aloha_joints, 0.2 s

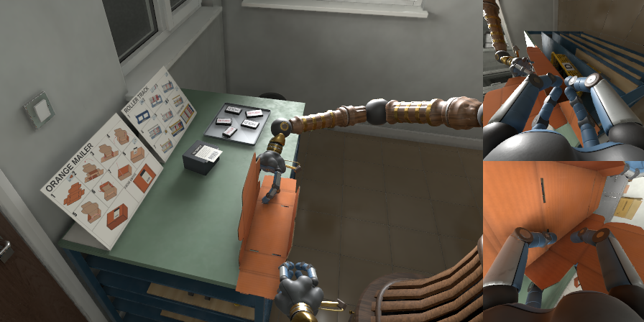R joints 50 61 -85 84 108 -59 -25, 770 -96 858, 12 82 -56, 67 35 65, 45, tips 0 -32 178, 32 0 178, 0 33 179, -33 0 179. L joints 81 55 -98 110 107 -58 -19, 602 175 856, 16 -87 -46, -76 19 -63, 14, tips 0 17 178, 17 0 179, 1 -16 179, -17 0 179. Torso joints 259. Base. Camera 616 713 1783, 20 -72 -67, -97 -25 -2
[1.417, 0.954, -1.704, 1.914, 1.873, -1.019, -0.328, 0.07, 0.000, 0.017, 0.178, 0.017, 0.000, 0.179, 0.001, -0.016, 0.179, -0.017, 0.000, 0.179, 0.876, 1.069, -1.477, 1.474, 1.882, -1.022, -0.428, 0.23, 0.000, -0.032, 0.178, 0.032, 0.000, 0.178, 0.000, 0.033, 0.179, -0.033, 0.000, 0.179, 0.259, 0.000, 0.000, 0.000]

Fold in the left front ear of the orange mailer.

[1.313, 0.966, -1.641, 1.810, 1.926, -1.077, -0.389, 0.07, 0.000, 0.017, 0.178, 0.017, 0.000, 0.179, 0.000, -0.016, 0.179, -0.017, 0.000, 0.178, 0.878, 1.058, -1.482, 1.471, 1.879, -1.019, -0.437, 0.31, 0.000, -0.050, 0.184, 0.033, 0.000, 0.178, 0.003, 0.030, 0.178, -0.032, 0.001, 0.179, 0.259, 0.000, 0.000, 0.000]
